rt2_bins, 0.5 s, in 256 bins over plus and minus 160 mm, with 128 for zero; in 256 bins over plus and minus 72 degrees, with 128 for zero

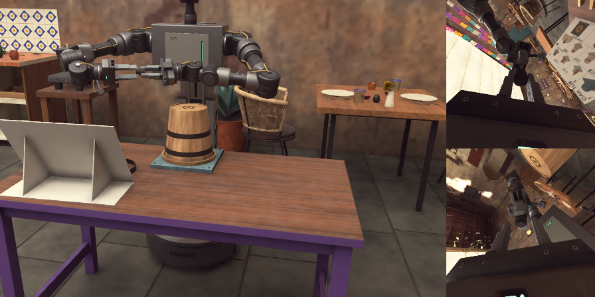R 529 -120 1120, -43 91 0, -58 -27 -77, 44. L 511 -85 1119, 43 -90 1, 70 33 -64, 26. Base. Camera 2126 506 1380, -93 -15 -33, -16 99 2

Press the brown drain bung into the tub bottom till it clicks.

0 134 114 128 128 128 128 152 126 142 118 148 128 127 255 128 128 128
